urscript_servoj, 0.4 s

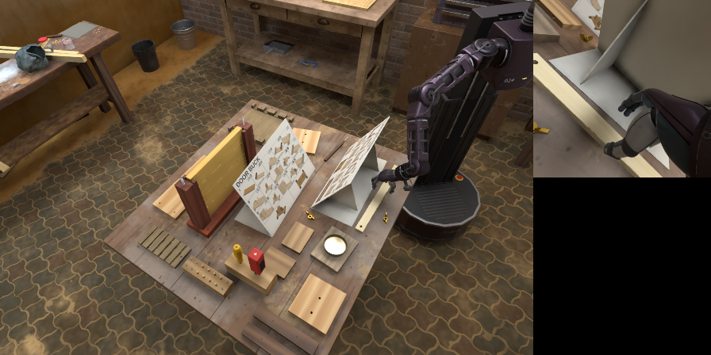R joints 77 65 -124 63 74 -71 137, 365 -569 66, 0 0 -100, -58 -82 0, 55, tips 12 6 104, 20 73 106, 6 73 105, -8 33 55, -18 33 50. Torso joints 741. Base. Camera 1197 -1057 1232, -64 0 -77, 10 99 -8
servoj([1.3410, 1.1258, -2.1569, 1.1026, 1.2967, -1.2341, 2.3876])
rq_move(82)
set_thumb([0.012, 0.006, 0.104])
set_index([0.020, 0.073, 0.106])
set_middle([0.006, 0.073, 0.105])
set_ring([-0.008, 0.033, 0.055])
set_little([-0.018, 0.033, 0.050])
set_torso([0.741])
set_base([0.000, 0.000, 0.0000])

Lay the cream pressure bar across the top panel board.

servoj([1.2912, 1.1042, -2.1423, 1.0310, 1.3509, -1.2243, 2.3963])
set_index([0.020, 0.073, 0.105])
set_little([-0.018, 0.032, 0.049])
set_base([0.000, 0.000, -0.0001])
